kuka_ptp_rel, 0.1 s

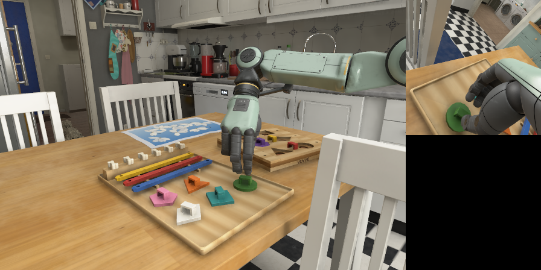R joints 13 10 85 37 -100 -96, 501 24 66, 0 -1 -100, 3 100 -1, 25, tips 20 34 148, 31 78 150, 9 78 150, -13 48 79. Torso joints 745. Camera 376 633 321, 34 -90 -28, -94 -35 -2

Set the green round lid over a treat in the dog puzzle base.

PTP_REL {A1 -0.08, A2 0.18, A3 -1.06, A4 -0.16, A5 0.43, A6 -0.92}
GRIP(25.5)
